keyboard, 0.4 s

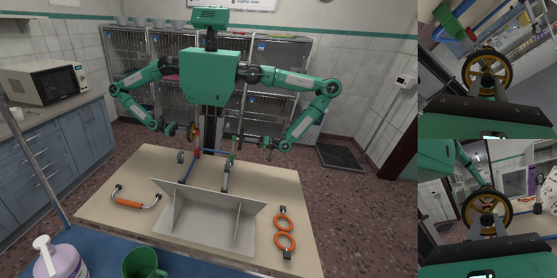R -104 577 1019, 98 -1 -22, -22 3 -97, 29. L 246 575 941, -98 1 21, -15 -72 -68, 29. Base. Camera 761, 3 52 85, 100 -5 0

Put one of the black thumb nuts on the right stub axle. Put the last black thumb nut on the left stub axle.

R> r1 i44 l10 x29 L> a1 k22 j5 x29
